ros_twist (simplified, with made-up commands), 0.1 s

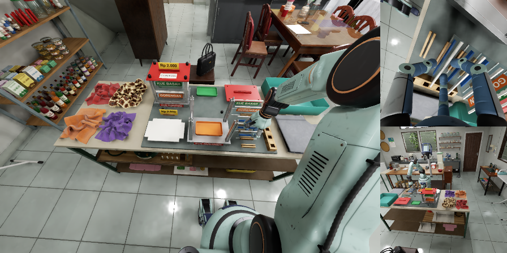R 426 -113 901, 0 1 -100, 100 0 0, 32, tips 0 -24 147, 21 12 147, -21 12 147. Base. Camera 43 213 1507, 55 3 -84, 5 -100 0

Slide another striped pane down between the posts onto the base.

twist: {linear: {x: -0.004, y: 0.008, z: -0.016}, angular: {x: 0.00, y: 0.00, z: 0.00}}
gripper: {position: 0.032}
thumb: {thumb_x: 0.000, thumb_y: 0.000, thumb_z: 0.000}
index: {index_x: 0.000, index_y: 0.000, index_z: 0.000}
middle: {middle_x: 0.000, middle_y: 0.000, middle_z: 0.000}
cmd_vel: {linear: {x: 0.000, y: 0.000}, angular: {z: 0.00}}
